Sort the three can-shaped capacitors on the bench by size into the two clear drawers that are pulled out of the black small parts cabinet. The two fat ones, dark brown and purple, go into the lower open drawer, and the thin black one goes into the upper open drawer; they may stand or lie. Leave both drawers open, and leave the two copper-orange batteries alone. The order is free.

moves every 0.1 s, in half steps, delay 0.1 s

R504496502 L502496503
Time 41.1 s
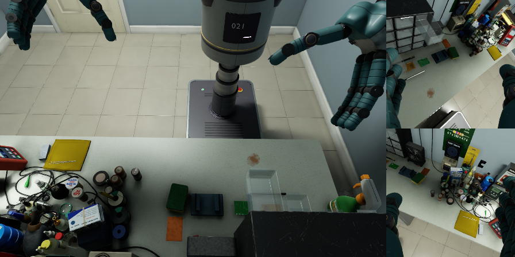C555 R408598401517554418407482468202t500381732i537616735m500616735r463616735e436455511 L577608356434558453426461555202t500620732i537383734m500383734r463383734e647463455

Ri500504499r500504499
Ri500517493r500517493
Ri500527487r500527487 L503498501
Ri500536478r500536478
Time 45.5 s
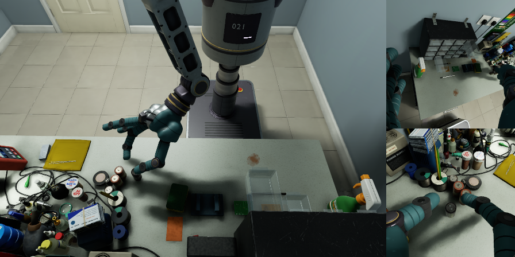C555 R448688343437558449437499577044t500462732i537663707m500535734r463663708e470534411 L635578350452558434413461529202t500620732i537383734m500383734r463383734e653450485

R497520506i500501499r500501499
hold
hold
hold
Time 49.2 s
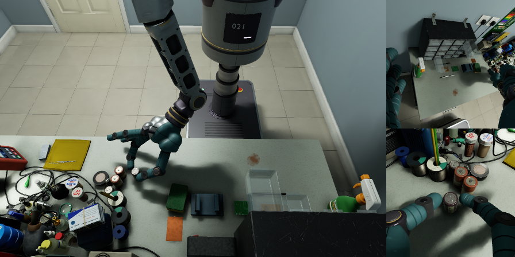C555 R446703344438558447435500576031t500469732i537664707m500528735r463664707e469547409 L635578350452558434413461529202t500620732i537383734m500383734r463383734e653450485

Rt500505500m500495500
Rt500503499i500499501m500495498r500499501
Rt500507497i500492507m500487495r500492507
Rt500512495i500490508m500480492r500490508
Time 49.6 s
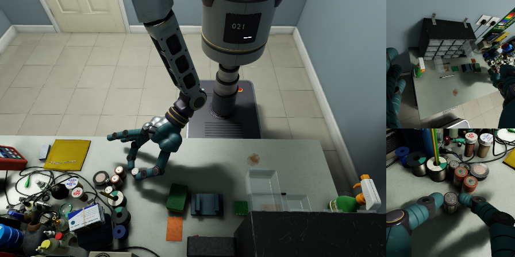C555 R446703344438558447435500576027t500471732i537663707m500526735r463663707e469547409 L635578350452558434413461529202t500620732i537383734m500383734r463383734e653450485

R498490501t500513495i500490508m500480492r500490508
R499478503t500514495i500490508m500479492r500490508
R504464502i500490507r500490507
R513454502500498500500i500489507r500489507
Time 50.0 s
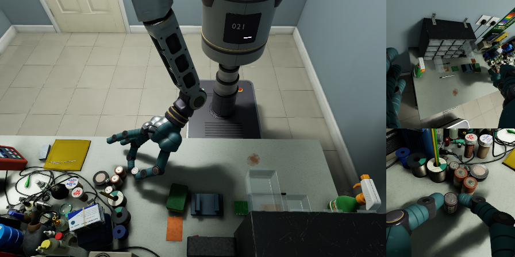C555 R446701344438558447434500576025t500472731i537650718m500525734r463650718e469544410 L635578350452558434413461529202t500620732i537383734m500383734r463383734e653450485

R531450501500496500500i500489507r500489507
R560454504500494500500i500489506r500489506
R587460503500494500500i500489506r500489506
R604468504500492500500i500489506r500489506
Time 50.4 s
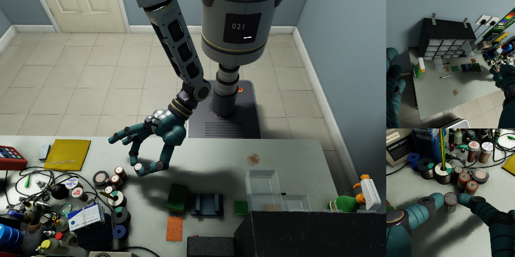C555 R455692344441559444431500573025t500472731i537636726m500525734r463636726e473535409 L635577350452558434413461529202t500620732i537383734m500383734r463383734e653450485

R610472503499490503500i500490505r500490505
R611478505499490503500
R610480503498490501500
R610482503500490500500
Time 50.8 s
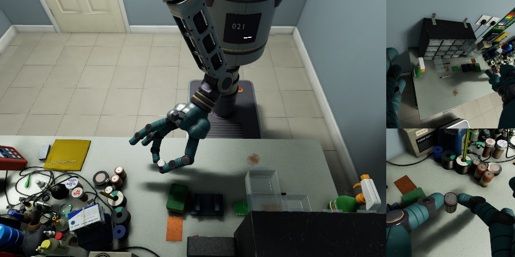C555 R478687344445558440426500568025t500472731i537625732m500525734r463625732e485533407 L635578350452558434413461529202t500620732i537383734m500383734r463383734e653450485

R610482503500490500500
R612480502500488500500
R609480501499488498500
R610482499499488498500 L497496502
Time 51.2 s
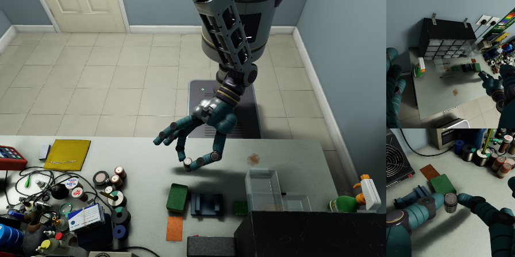C555 R502683345450558436421499562025t500472731i537625732m500525734r463625732e499532406 L635578350452558434413461529202t500620732i537383734m500383734r463383734e653450485

R609482497500488500500
R611482496500488500500
R610482494499488498500
R609482492499488498500
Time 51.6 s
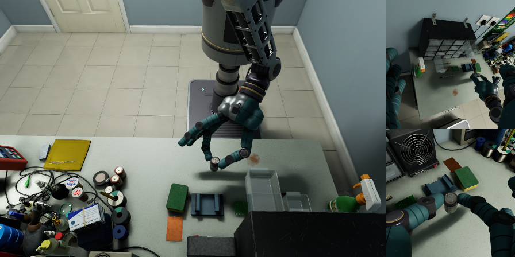C555 R526680344455558433417499555025t500472731i537625732m500525734r463625732e512532406 L635578350452558434413461529202t500620732i537383734m500383734r463383734e653450485

R608480486499486498500e550506503
R606480480499486498500e549508504
R603480470499486498500e547506505
R602480460499486498500e545506506
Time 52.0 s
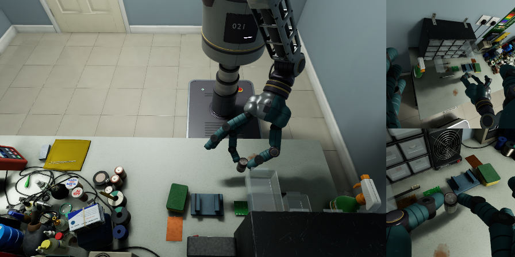C555 R549677340461558429412499548025t500472731i537625732m500525734r463625732e524533407 L635578350452558434413461529202t500620732i537383734m500383734r463383734e653450485

R594478448499484498500
R587478438499484498500
R578480427498484497500
R573482419500486496500
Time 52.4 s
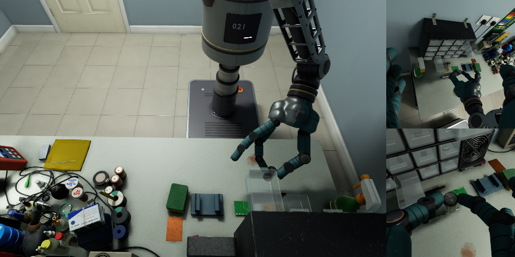C555 R569674328467558426408499540025t500472731i537625732m500525734r463625732e532535408 L635578350452558434413461529202t500620732i537383734m500383734r463383734e653450486

R565488416500488496500
R561492421498490497500
R549500437498492497500
R533508458
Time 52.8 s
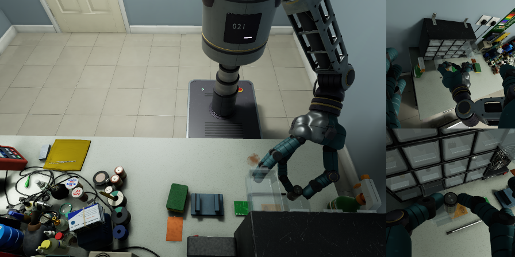C555 R584673311472559424406499534025t500472731i537625732m500525734r463625732e539541409 L635578350452558434413461529202t500620732i537383734m500383734r463383734e653450486

R515510478
R502502492
hold
hold
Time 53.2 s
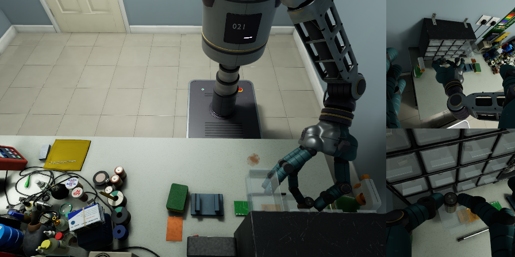C555 R587674306473559424406500533025t500472731i537625732m500525734r463625732e540544409 L635578350452558434413461529202t500620732i537383734m500383734r463383734e653450486

hold
hold
hold
R497496502
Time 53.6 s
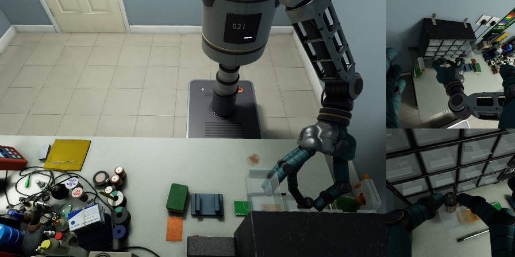C555 R587674306474559423405500533025t500472731i537625732m500525734r463625732e540544409 L635578350452558434413461529202t500620732i537383734m500383734r463383734e653450486

hold
hold
hold
R498512489498500501500
R497528479
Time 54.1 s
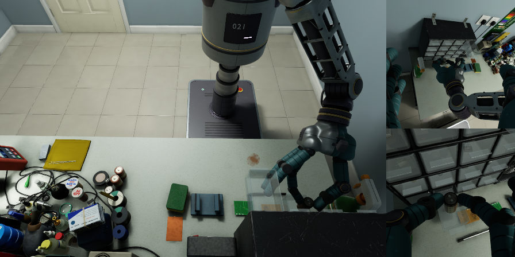C555 R587675305474558423405500533025t500472731i537625732m500525734r463625732e540545409 L635577350452558434413461529202t500620732i537383734m500383734r463383734e653450486

R498542480
R497542490
R498536501500498500500
R498524504
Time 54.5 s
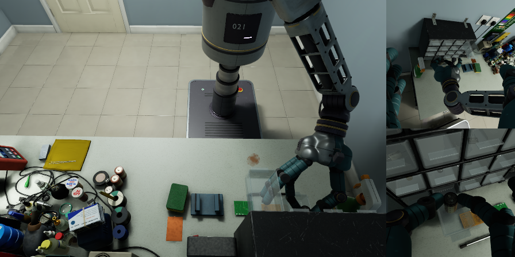C555 R587685302473558423406499533025t500472731i537625732m500525734r463625732e542555410 L635578350452558434413461529202t500620732i537383734m500383734r463383734e653450486

R498510504
hold
hold
hold
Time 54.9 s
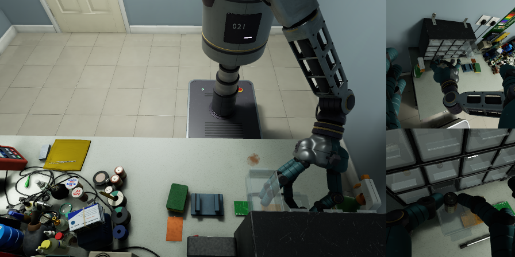C555 R587687302474558423405500532025t500472731i537625732m500525734r463625732e543556410 L635578350452558434413461529202t500620732i537383734m500383734r463383734e653450486

Rt500492500i500501499m500504500r500501499
Rt500494499m500504499
Rt500495498
Rt500494499m500505500
Rt500496501m500505501
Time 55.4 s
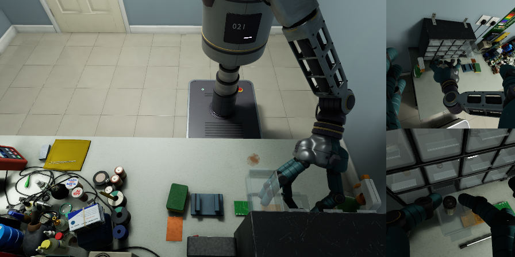C555 R587686302474558423405500532034t500467730i537626731m500529733r463626731e543556410 L635578350452558434413461529202t500620732i537383734m500383734r463383734e653450486

R498496501t500498501
Rt500500502
hold
hold
hold
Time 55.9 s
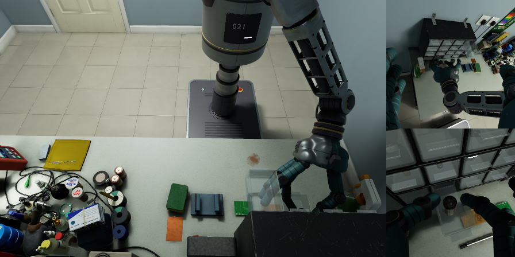C555 R587687302474558423405500532041t500464732i537626731m500533734r463626731e543556410 L635578350452558434413461529202t500620732i537383734m500383734r463383734e653450486

hold
R498484504i500533481m500500501r500532481
R496470505
R490458510498504497500i500526482r500527482
R480460521499508494500i500513489r500514489
R462472538500516488500
